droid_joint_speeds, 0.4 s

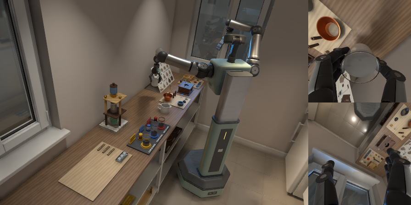R joints 156 12 -142 80 -84 66 40, 525 -193 562, 0 0 -100, 0 100 0, 126, tips 0 -75 145, 23 74 147, 0 74 147, -23 74 147. L joints 116 65 -125 84 -83 12 14, 495 522 209, -6 1 -100, 3 100 1, 65, tips 0 43 145, 23 -32 146, 0 -40 147, -23 -32 146. Torso joints 794. Base. Camera -1521 1024 1198, 83 -21 -52, -19 -98 9

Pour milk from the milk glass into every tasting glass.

[0.00, 0.00, 0.01, 0.00, 0.00, 0.00, 0.01, 0.00, 0.000, 0.000, 0.000, 0.000, 0.000, 0.000, 0.000, 0.000, 0.000, 0.000, 0.000, 0.000, 0.14, -0.12, -0.08, 0.21, 0.01, 0.09, 0.29, 0.60, 0.000, 0.000, 0.000, 0.000, 0.000, 0.000, 0.000, 0.000, 0.000, 0.000, 0.000, 0.000, 0.001, 0.000, 0.000, 0.000]
